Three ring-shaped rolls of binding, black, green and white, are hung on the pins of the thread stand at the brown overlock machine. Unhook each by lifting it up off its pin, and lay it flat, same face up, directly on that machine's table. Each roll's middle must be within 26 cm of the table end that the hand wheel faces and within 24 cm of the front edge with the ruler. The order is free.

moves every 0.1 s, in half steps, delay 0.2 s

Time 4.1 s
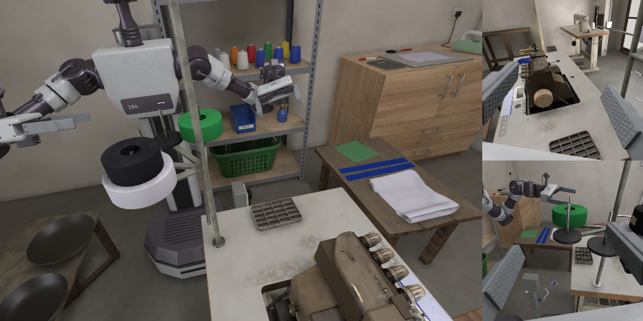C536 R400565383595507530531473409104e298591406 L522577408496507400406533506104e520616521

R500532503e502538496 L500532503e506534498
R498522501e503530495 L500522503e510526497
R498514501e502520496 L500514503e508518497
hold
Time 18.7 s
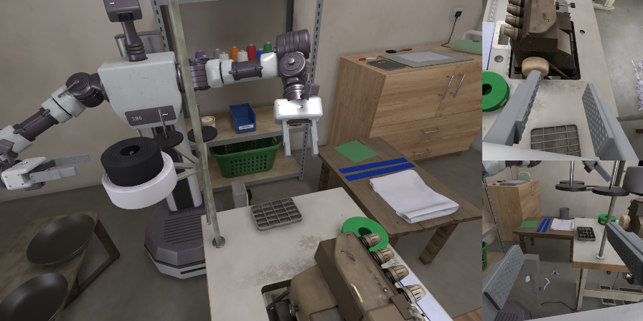C536 R388593380595507530531473409104e289602415 L527587365498563422400500503052e540560476

L399452514500508500500
L397456512498508501500e481460466
L397460512497506502500e478452472
L395462512496506501500e473442473
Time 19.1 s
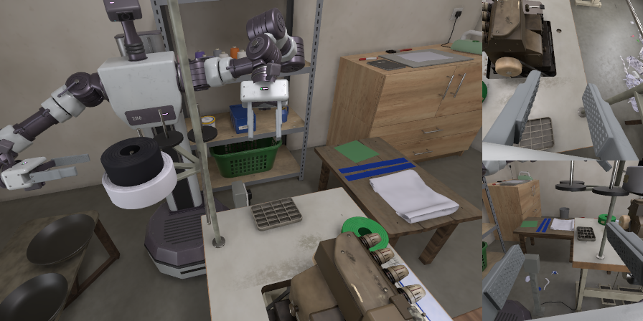C536 R388593380595507530531473409104e289602415 L503575368493563422400500510052e537551469

L394464507494504499500e467438468
L396468503494502502500e457434462
L395470496494498502500e447430455
L396470490494496502500e433422451
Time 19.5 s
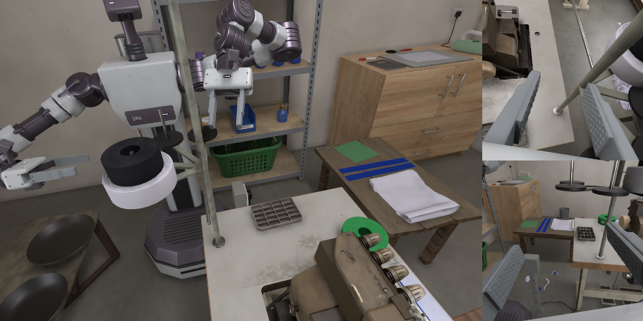C536 R388593380595507530531473409104e289602415 L481567369490560420401500513052e530538463

L400472482494492499500e415412450
L405470473496486501500e396406452
L412470462496480501500e376408453
L419468452497476500500e360420452
